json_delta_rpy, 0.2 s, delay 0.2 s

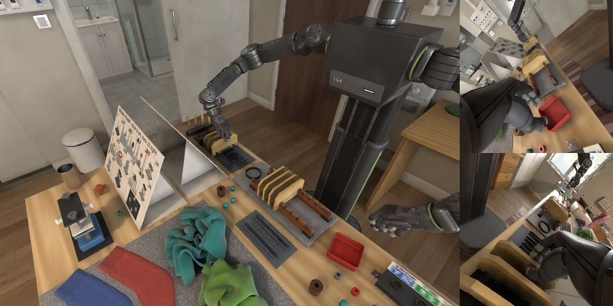R 400 -369 74, 0 0 -100, -1 100 0, 17, tips 12 24 104, 20 54 105, 5 54 105, -8 33 55, -18 33 50. L 375 328 161, 1 1 -100, -21 98 0, 24, tips 13 -21 104, 20 -58 106, 5 -57 105, -8 -34 55, -18 -32 50. Base. Camera 907 366 734, -45 -62 -65, -80 60 -2

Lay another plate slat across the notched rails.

{"right": {"position": {"x": 0.6, "y": 0.0, "z": -1.2}, "grip": 0.10, "thumb": {"thumb_x": 0.0, "thumb_y": 2.0, "thumb_z": 0.0}, "index": {"index_x": 0.0, "index_y": -3.0, "index_z": 0.0}, "middle": {"middle_x": 0.0, "middle_y": -2.0, "middle_z": 0.0}}}
